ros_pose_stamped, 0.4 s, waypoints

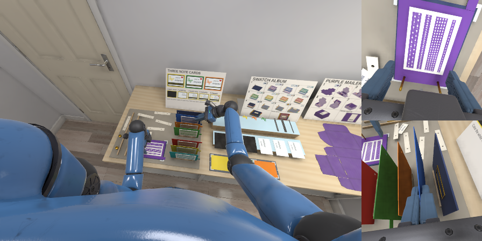R 591 4 137, -2 74 -67, 100 7 4, 5. L 382 293 58, 0 0 -100, -100 -7 0, 94. Base. Head 11 57. Camera 98 14 860, 53 11 -84, 20 -98 0
right_pose: {position: {x: 0.5908, y: 0.0039, z: 0.1366}, orientation: {x: -0.616, y: -0.674, z: -0.292, w: 0.285}}
right_gripper: {position: 0.0052}
left_pose: {position: {x: 0.3823, y: 0.2929, z: 0.0577}, orientation: {x: -0.731, y: 0.683, z: 0.001, w: 0.002}}
left_gripper: {position: 0.0940}
base: {forward: 0.0000, left: 0.0000, turn_left: 0.000}
head: {pan: 0.199, tilt: 0.999}

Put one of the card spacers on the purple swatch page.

right_pose: {position: {x: 0.5912, y: 0.0036, z: 0.2135}, orientation: {x: -0.616, y: -0.672, z: -0.297, w: 0.284}}
right_gripper: {position: 0.0000}
left_pose: {position: {x: 0.4583, y: 0.3236, z: 0.0700}, orientation: {x: -0.719, y: 0.695, z: 0.001, w: 0.002}}
left_gripper: {position: 0.0385}
base: {forward: 0.0000, left: -0.0001, turn_left: 0.000}
head: {pan: 0.198, tilt: 0.999}
